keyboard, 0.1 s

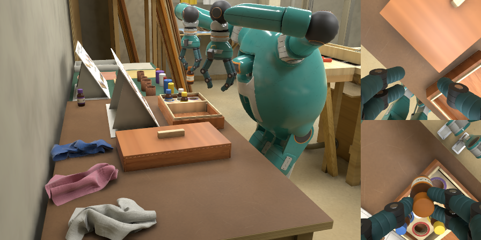R 45 323 1591, 0 100 1, 86 0 -51, 14, tips 0 -15 145, 12 15 146, -12 16 147. L 126 291 1138, -1 100 1, -86 -1 51, 37, tips 0 28 146, 12 -26 147, -12 -26 147. Base. Camera 502, 0 34 94, 100 0 0

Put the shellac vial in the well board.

R> d3 f1 s13 x14
